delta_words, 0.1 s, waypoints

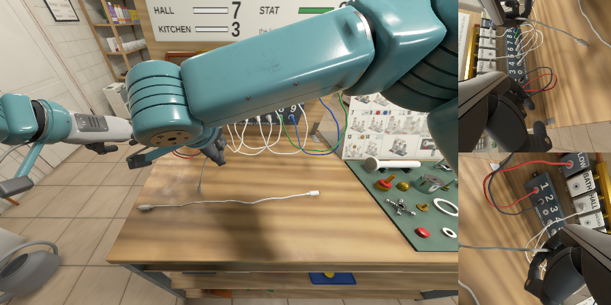R -13 254 267, 37 93 6, -4 -4 100, 0, tips 16 41 107, 19 51 108, 7 45 62. L -257 236 292, -31 80 51, -85 0 -52, 12, tips 18 -28 106, 17 -66 107, 6 -43 74. Base. Head 0 41. Camera 413, 0 66 75, 100 0 0

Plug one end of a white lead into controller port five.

R right 15 down 23 near 2 ccw 3t502507496i501493496m500500500 L right 1 up 1 close 1t500500500i500500500m500500500 B500500500 E503499
